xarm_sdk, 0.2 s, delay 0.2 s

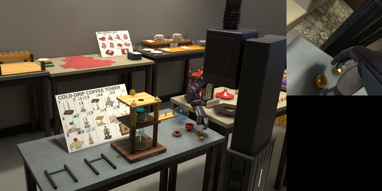R 283 -290 59, 0 0 -100, -91 42 0, 53, tips 12 7 104, 20 72 105, 5 72 105, -8 34 55, -18 33 50. Base. Camera -463 1128 777, 61 -72 -33, -76 -65 3
arm.set_servo_cartesian([282.8, -290.2, 58.9, -179.9, 0.1, -114.8])
arm.set_gripper_position(554)
arm.move_thumb(12.3, 6.9, 104.3)
arm.move_index(20.0, 71.9, 105.4)
arm.move_middle(5.2, 72.2, 104.8)
arm.move_ring(-8.2, 34.1, 55.3)
arm.move_little(-17.8, 32.7, 49.6)
base.move(0.0, 0.0, 0.0)

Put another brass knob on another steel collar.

arm.set_servo_cartesian([283.0, -288.5, 16.9, -179.9, 0.0, -114.8])
arm.set_gripper_position(381)
arm.move_thumb(12.4, 15.3, 104.3)
arm.move_index(20.0, 62.9, 105.4)
arm.move_middle(5.2, 63.2, 104.9)
arm.move_ring(-8.3, 34.2, 55.3)
arm.move_little(-17.6, 33.1, 49.5)
base.move(0.1, 0.2, 0.0)
